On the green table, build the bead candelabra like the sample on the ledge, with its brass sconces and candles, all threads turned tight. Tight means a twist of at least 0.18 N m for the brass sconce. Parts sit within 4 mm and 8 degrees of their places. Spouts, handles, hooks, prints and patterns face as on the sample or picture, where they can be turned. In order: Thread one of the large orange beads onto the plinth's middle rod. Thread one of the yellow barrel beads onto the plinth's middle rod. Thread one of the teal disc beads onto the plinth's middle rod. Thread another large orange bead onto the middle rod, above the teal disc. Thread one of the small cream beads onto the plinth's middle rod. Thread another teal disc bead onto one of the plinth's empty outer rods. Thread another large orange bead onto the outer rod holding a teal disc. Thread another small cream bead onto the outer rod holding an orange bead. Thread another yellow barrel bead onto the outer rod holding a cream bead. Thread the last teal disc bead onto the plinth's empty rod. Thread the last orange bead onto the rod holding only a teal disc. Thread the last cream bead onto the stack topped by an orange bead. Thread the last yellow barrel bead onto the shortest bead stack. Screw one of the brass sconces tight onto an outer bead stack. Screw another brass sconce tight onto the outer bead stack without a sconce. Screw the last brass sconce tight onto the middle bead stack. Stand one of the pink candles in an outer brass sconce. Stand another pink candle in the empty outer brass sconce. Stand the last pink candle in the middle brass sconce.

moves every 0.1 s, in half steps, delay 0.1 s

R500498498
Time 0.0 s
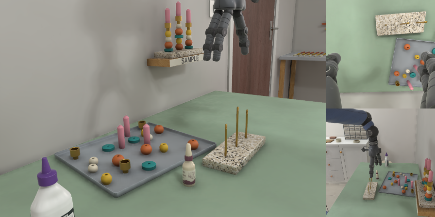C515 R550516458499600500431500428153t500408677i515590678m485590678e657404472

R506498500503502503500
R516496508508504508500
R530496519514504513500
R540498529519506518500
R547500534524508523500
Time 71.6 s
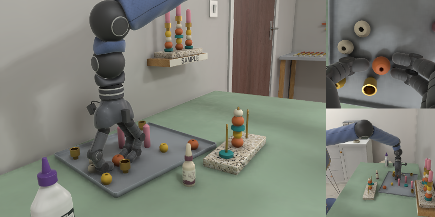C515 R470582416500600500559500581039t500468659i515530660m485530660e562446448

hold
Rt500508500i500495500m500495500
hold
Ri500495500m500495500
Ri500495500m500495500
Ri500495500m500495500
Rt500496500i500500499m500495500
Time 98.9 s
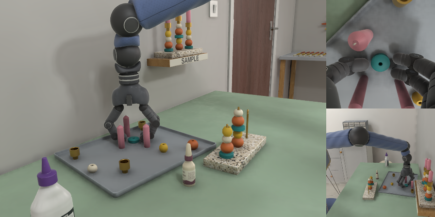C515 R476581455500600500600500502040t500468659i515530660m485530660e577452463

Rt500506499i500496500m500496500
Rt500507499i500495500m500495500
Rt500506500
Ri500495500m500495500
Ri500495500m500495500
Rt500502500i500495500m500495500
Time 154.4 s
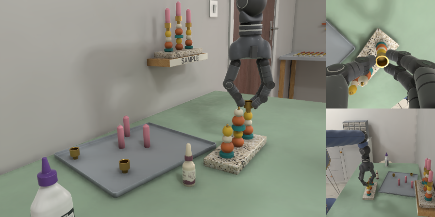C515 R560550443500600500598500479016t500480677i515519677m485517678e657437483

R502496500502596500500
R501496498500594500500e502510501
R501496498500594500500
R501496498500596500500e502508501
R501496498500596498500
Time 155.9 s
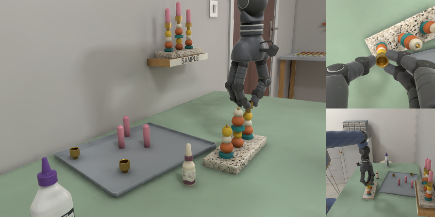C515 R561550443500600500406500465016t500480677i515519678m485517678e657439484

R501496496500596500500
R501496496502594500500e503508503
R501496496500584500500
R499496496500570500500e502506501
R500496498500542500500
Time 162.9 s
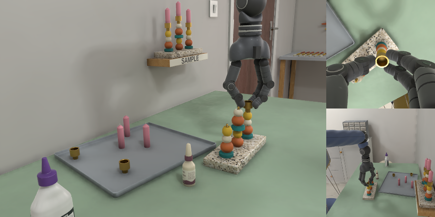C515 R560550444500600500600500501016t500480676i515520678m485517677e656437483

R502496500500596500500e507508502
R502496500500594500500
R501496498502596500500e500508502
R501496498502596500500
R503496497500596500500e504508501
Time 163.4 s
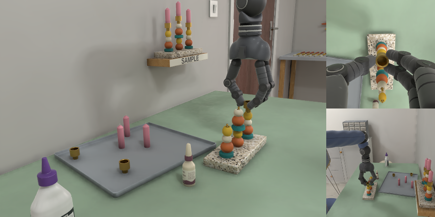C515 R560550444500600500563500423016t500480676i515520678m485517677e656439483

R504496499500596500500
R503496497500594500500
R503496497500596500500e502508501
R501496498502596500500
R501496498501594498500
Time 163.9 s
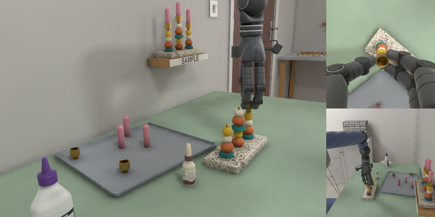C515 R560550444500600500488500401016t500480676i515520678m485517677e657440484

R501496498500596500500e504508501
R501496498500594500500
R503496495500592500500e504500499
R501496496502592500500e500494498
R501496496502592500500
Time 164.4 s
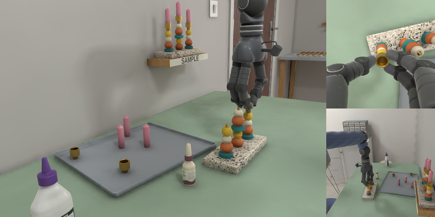C515 R561550444500600500416500446016t500480676i515520678m485517677e657440484

R501496496500596500500e504506501
R501496498500596500500
R501496496500594500500e504506501
R501496496500586500500
R501496496502576500500t500505499i500496498m500497499
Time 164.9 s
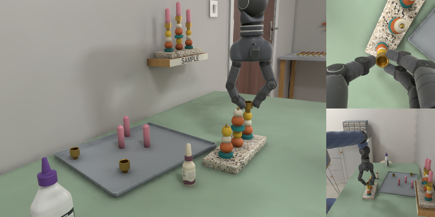C515 R561550443500600500407500537016t500480676i515520678m485517677e658440484

R500496498500548500500
R500496498500518500500
hold
R501496498
Rt500504499i500496499
R501496498500498500500t500502500i500498500m500499500
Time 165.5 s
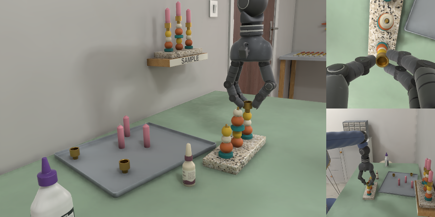C515 R561550443500600500417500556016t500480677i515520677m485517677e657441484

R501496498500494500500t500499500i500501500m500501500
R500496498500484500500t500498500i500502500m500502500
R498496499500472500500t500497500i500503500m500503500e500496500
R500496498500448500500t500496500i500504500m500504500
R500496498500422500500t500494499i500504500m500506500e504498501
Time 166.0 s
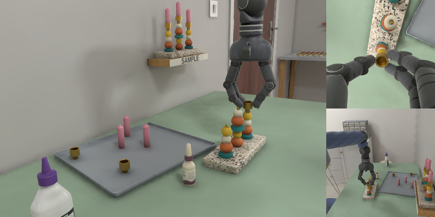C515 R560550443500600500407500535022t500477677i515523678m485520678e657440484

R502498500500408500500
R502498500500404502500m500504500e506498499
R500498500500404502500t500499500i500501500
R500496498500402500500
R500498498500406500500e502498500
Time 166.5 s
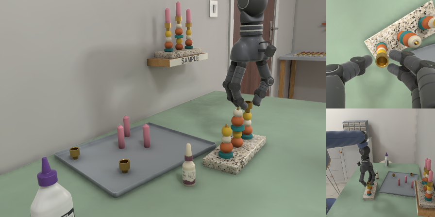C515 R561550444500600500414500450031t500472676i515526678m485526678e657439484

R498496499500404500500
R500496498500404500500e502498500
R500498500500406500500
R500496500500404500500e504500501
R500496498498404500500
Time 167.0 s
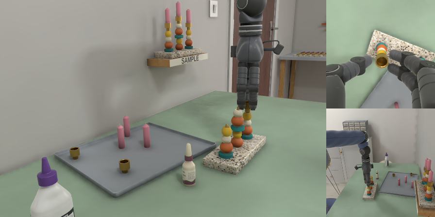C515 R560550444500600500476500403031t500472676i515526678m485526678e657438483

R499496496500404500500e502496500
R500498498500404500500
R499496496500404500500e502496500
R499498496500404500500
R499496496500404502500e504496499
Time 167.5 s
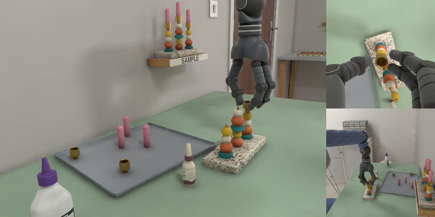C515 R560550444500600500568500427031t500472676i515526678m485526678e656436483

R499496496498404500500
R501496496498404500500e502498500
R501498496500404500500
R501498498500404502500e504498499
R501498498500404502500
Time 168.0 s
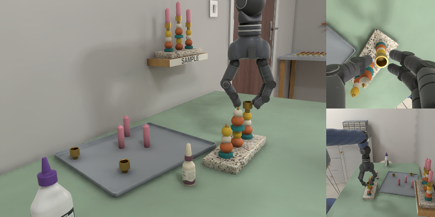C515 R559550443500600500600500508031t500472676i515526678m485526678e656434482

R501496496500404500500e504500501
R501496496500404500500e502498500
R501496496498404500500
R503496495498404500500e506498499
R503498497500404500500
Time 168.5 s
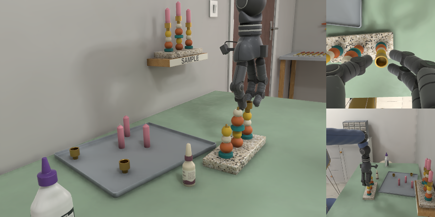C515 R560550443500600500563500578031t500472676i515526678m485526678e656433482

R501496498500404502500e504498499
R501496498500404500500
R503496497500408500500
R501498498500430500500
R502498500500456500500
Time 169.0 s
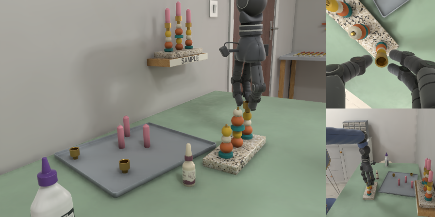C515 R560550443500600500476500597031t500472676i515526678m485526678e656432481

R501498498500472500500
R501496496500474500500
R500496494500476500500e494460485
R500498494500484500500e490444478
hold
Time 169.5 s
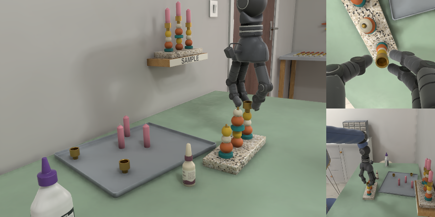C515 R560550442500600500455500589031t500472676i515526678m485526678e654425478

hold
hold
hold
R500496500t500501500i500499500m500499500
R500494502500504500500t500510500i500490500m500491500
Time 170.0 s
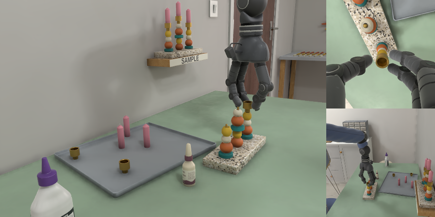C515 R560550443500600500454500589031t500472676i515526678m485526678e654424478

R501496504500506500500t500502500i500498500m500499500
R500498502500510500500t500505498i500496499m500496499e511526512
R502498500500518500500t500499500i500496500m500496500e513542517
R501498498500532500500m500496500e511552520
R500496498502556500500t500499501m500497501e509546518
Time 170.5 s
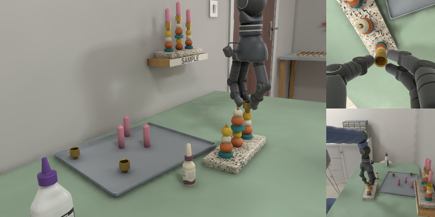C515 R560550443500600499469501595021t500476676i515519678m485519678e656431481

R500496498502578500500t500501500i500500499m500501500
R499498496502590500500t500504499i500499499m500499500e501514506
R499498496502594500500t500506498i500498499m500498499
R500496498500596500500e502508501
R500496500500596500500t500506498i500496499m500497499
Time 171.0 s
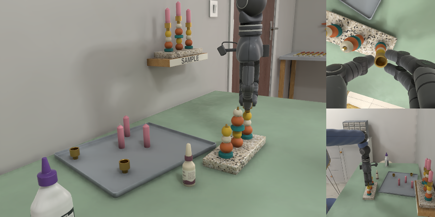C515 R560550443500600500548500588018t500478676i515517677m485518677e656435482

R500496500502594500500
R500498498502594500500m500497499e501508504
R500496498500596500500
R500496498500596500500e505508503
R500498500502594500500i500496499
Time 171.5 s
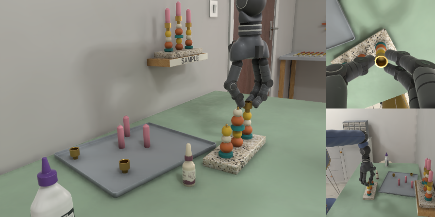C515 R560550444500600500599500517017t500478676i515517677m485517677e656437483

R500496500502594500500e502506501
R502496500500596500500
R502496500500596500500e507510502
R502496500502596500500
R502496500502596500500e503510503
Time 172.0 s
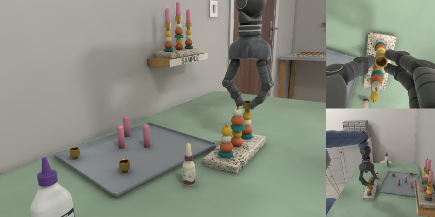C515 R560550444500600500581500441017t500478676i515517678m485517677e657438483

R504498499500594500500
R503496497500596500500e507508502
R503496497502596500500
R501496498502594500500e500508502
R501496498500596500500
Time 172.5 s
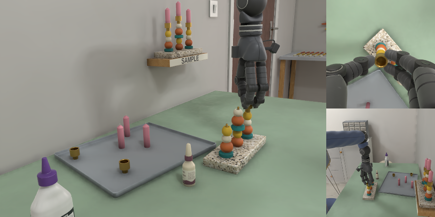C515 R560550444500600500505500400017t500478676i515517678m485517677e657439484

R503496497500594500500e504508501
R503496497500594500500
R503496495502594500500e502498500
R503496495500592498500e501492498
R501496496500592498500
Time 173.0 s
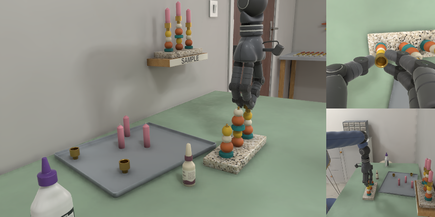C515 R561550444500600500420500440017t500478676i515517678m485517677e657439484

R501496496500592500500e504506501
R501496496502594500500
R501496496502596500500
R501496496500594500500e505512503
R501496496500584500500
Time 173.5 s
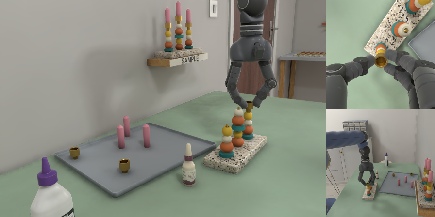C515 R561550444500600500401500515017t500478676i515517678m485517677e657440484

R501496496502572500500e502504501
R501496496500546500500
hold
R501496498500502500500t500503499
Rt500502500i500497499m500498500
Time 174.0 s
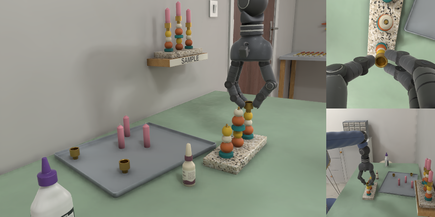C515 R561550443500600499417500556017t500478676i515517678m485517677e658441484

Rm500499500
R501496498500498500500t500501500i500499500
R501496498500494500500t500500499i500501500m500501500
R501496498500482500500t500498500i500502500m500502500
R503498497500470500500t500497500i500503500m500503500
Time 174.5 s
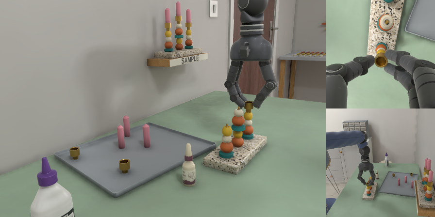C515 R561550443500600499415500553019t500477676i515518678m485518678e658441484

R504498499500446500500t500496500i500504500m500504500e504498499
R502496500500420500500i500507500m500506500
R500496500500406500500i500507500e500498500
R500498500500404500500t500499500i500504500m500504500
R500498500500404502500t500499500e504498499
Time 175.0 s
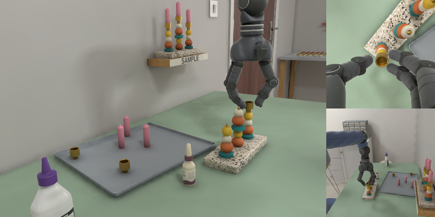C515 R561550444501600500401501490030t500473676i515526678m485524678e658440484

R500496498500406502500
R500494498500404500500
R500498498500404500500e500500500
R500498498498404500500
R500496498500404500500e502496500
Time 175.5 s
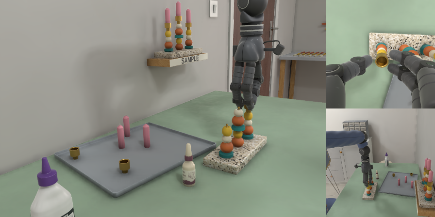C515 R561550444500600500446500416031t500472676i515526678m485526678e657439484

R500498498500404500500
R500496498500406500500e502498500
R500496498500404500500
R500496498500404500500e504498501
R499498496498404500500
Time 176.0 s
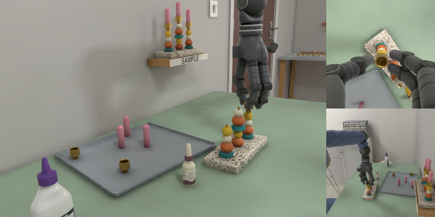C515 R561550444500600500541500409031t500472676i515526678m485526678e657437483

R499498496498404500500e504496499
R500498498500406502500
R499496496500406502500e504498499
R501496496500404500500
R501496496500402500500e502496500
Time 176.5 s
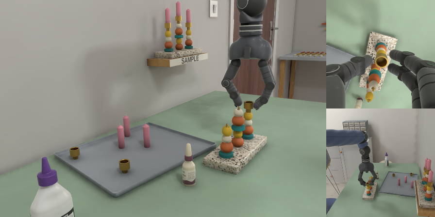C515 R560550444500600500594500466031t500472676i515526678m485526678e657436482

R501498496500404500500
R501496496500406500500e504498501
R501496496498406500500
R501496496498404500500e506500500
R503498497500404502500
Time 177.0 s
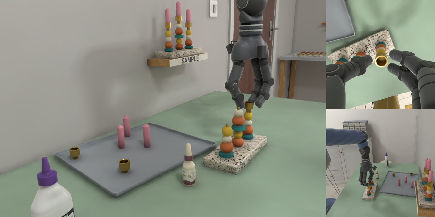C515 R560550443500600500585500553031t500472676i515526678m485526678e656434482

R501496498500404502500e504498499
R503498497500404500500
R501498498500404500500e502496500
R503498497498404500500
R501496498498408500500e506498499
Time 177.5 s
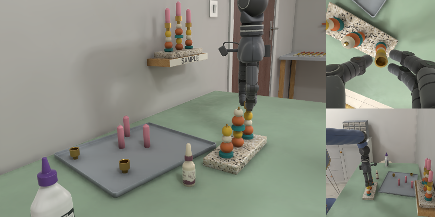C515 R561550443500600500502500600031t500472676i515526678m485526678e657433481

R501496498500430500500
R501496498500454500500
R501498498500466500500e502498500
R501498496500472500500e492462485
R501496496502484500500e494456485
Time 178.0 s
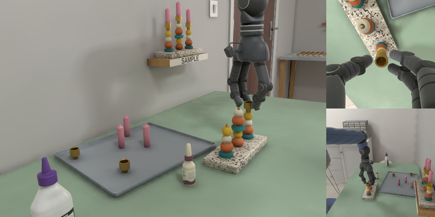C515 R561550443500600499459501591031t500472676i515526678m485526678e657431481

hold
hold
hold
R501498498500500500500
Rt500503500i500496500m500497500
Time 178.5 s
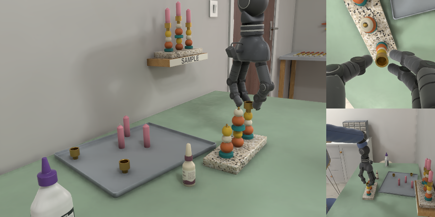C515 R561550443500600500455500589031t500472676i515526678m485526678e655425479

R500496498500502500500t500510500i500495500m500490500
R500498498500504500500t500506500i500495500m500496500e504518507
R500498498500506500500t500505500i500495500m500495500e505528511
R500498498500510502500t500499500i500495500m500499500e509530512
R500498498500518502500t500501500i500499500e507536513
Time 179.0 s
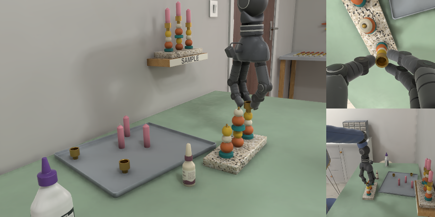C515 R561550443500600500458500591019t500479677i515520678m485520678e656428480

R500498498500530500500t500503499i500499499m500498499e508540515
R500498498500556500500t500504499i500500499
R500496498502580500500t500504499i500499499
R499498496502592500500
R499498496500594500500m500499500e500508502
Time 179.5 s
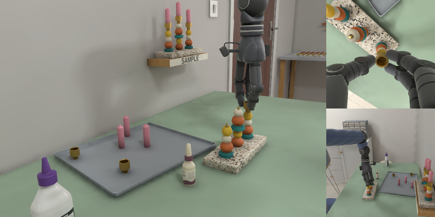C515 R560550443500600500516500599017t500480677i515520678m485519678e656435482

R500496498500596500500
R500496498502596500500i500498500
R500498500502596500500m500498500e500506502
R500496500500594500500
R500496498500594500500
